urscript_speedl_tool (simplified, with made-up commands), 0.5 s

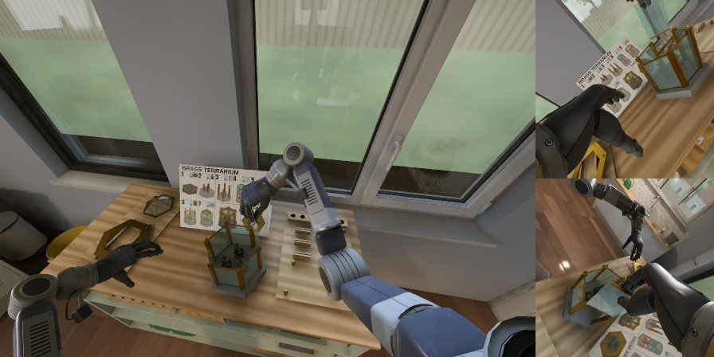R -45 498 392, -14 99 0, -93 -13 -35, 0, tips 15 40 123, 24 51 125, 6 51 125, -10 43 56, -22 42 51. L -389 628 294, 19 94 28, -54 34 -77, 96, tips 15 12 123, 21 -106 124, 4 -106 125, -13 -107 122, -28 -104 102. Base. Camera 802, 0 65 76, 100 0 0

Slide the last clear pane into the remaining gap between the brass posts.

right: speedl(in_tool([0.003, -0.003, 0.017, -0.01, 0.00, 0.00]), a=5)
right: rq_move(255)
right: set_thumb([0.000, 0.000, 0.000])
right: set_index([0.000, 0.000, 0.000])
right: set_middle([0.000, 0.000, 0.000])
right: set_ring([0.000, 0.000, 0.000])
right: set_little([0.000, 0.000, 0.000])
left: speedl(in_tool([0.000, 0.000, 0.000, 0.00, 0.00, 0.00]), a=5)
left: rq_move(0)
left: set_thumb([0.000, 0.000, 0.000])
left: set_index([0.000, 0.000, 0.000])
left: set_middle([0.000, 0.000, 0.000])
left: set_ring([0.000, 0.000, 0.000])
left: set_little([0.000, 0.000, 0.000])
set_base([0.000, 0.000, 0.000])
